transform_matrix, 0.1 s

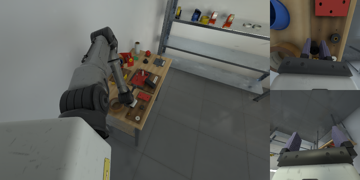R 596 -165 423, 7 10 -99, -98 -16 -8, 94. L 175 480 59, 24 29 -93, 77 -64 0, 27. Base. Head 86 54. Camera 165 72 788, 4 58 -81, 100 -7 0
right matrix: 0.168 -0.984 0.067 0.596 -0.982 -0.161 0.095 -0.165 -0.083 -0.081 -0.993 0.423; gripper: 0.094
left matrix: 0.591 0.771 0.239 0.175 0.714 -0.637 0.290 0.480 0.375 -0.001 -0.927 0.059; gripper: 0.027
base: 0.000 0.000 0.000
head: 1.500 0.949

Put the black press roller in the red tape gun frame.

left matrix: 0.594 0.768 0.241 0.186 0.711 -0.641 0.289 0.491 0.376 0.000 -0.927 0.087; gripper: 0.001
